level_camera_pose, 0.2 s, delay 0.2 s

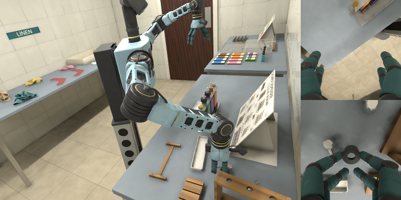R 175 641 546, 0 100 0, -37 0 -93, 28, tips 18 -21 131, 19 23 131, -19 13 128, -19 -12 128. L 274 284 1292, 0 100 0, -93 0 -37, 112, tips 19 66 131, 19 -67 131, -19 -66 131, -19 66 131. Base. Camera 686, -8 46 89, 99 17 0
R544660387500600500463500407028t500500500i500500500m500500500r500500500 L568571573500600500407500463112t500500500i500500500m500500500r500500500 B500500500

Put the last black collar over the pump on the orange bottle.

R551646412500600501518501402014t500509498i500486496m500497499r500503499 L569571573500600500407500463111r500499500
